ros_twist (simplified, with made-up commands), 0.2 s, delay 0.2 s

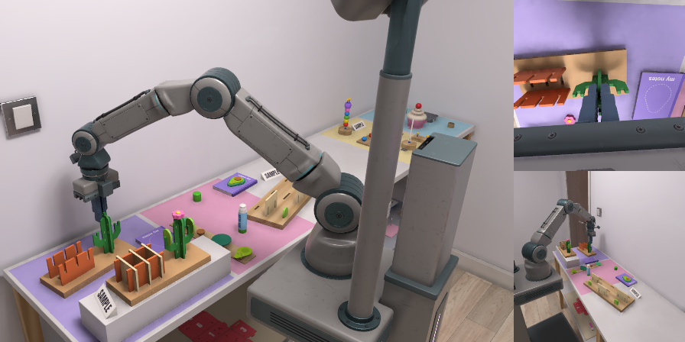R 628 248 124, 0 0 -100, -1 -100 0, 4. Base. Camera -350 940 831, 51 -74 -45, -82 -58 2

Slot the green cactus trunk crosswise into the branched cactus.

twist: {linear: {x: 0.000, y: 0.000, z: 0.000}, angular: {x: 0.00, y: 0.00, z: 0.00}}
gripper: {position: 0.014}
cmd_vel: {linear: {x: 0.000, y: 0.000}, angular: {z: 0.00}}
